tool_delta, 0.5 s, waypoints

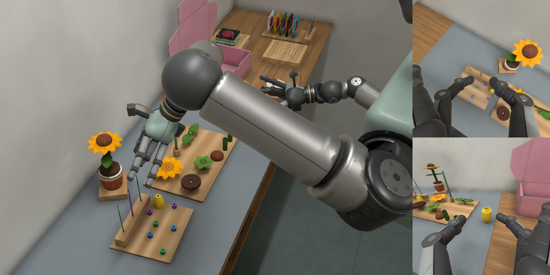R 164 954 1329, -99 16 5, 5 0 100, 56, tips 0 -38 145, 23 103 129, 0 36 146, -23 103 129. L -183 800 892, -58 81 -6, -9 2 100, 28, tips 0 24 145, 23 -102 129, 0 -21 147, -23 -102 129. Base. Camera 1061, -1 64 77, 100 2 0

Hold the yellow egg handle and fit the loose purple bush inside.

R466517550500500500500t500500500i500500500m500500500r500500500 L398547560526478468501t500500500i500500500m500499500r500500500 B500500500
